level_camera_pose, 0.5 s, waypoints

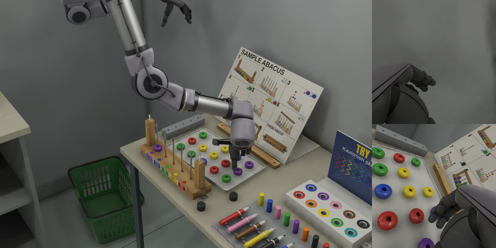R 161 1019 1298, 0 100 1, 9 -1 100, 43, tips 15 18 125, 23 76 126, 5 76 125, -11 40 66, -27 38 59. L -45 783 1965, 0 100 0, -93 0 -36, 96, tips 15 12 123, 26 -105 124, 5 -106 125, -16 -106 122, -40 -102 103. Base. Camera 1073, 0 55 83, 100 0 0
R540755574500600501509499600043t500500500i500500500m500500500r500500500l500500500 L489696741500600500407500464096t500500500i500500500m500500500r500500500l500500500 B500500500

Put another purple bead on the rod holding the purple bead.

R543757573500600500508500600043t500499500
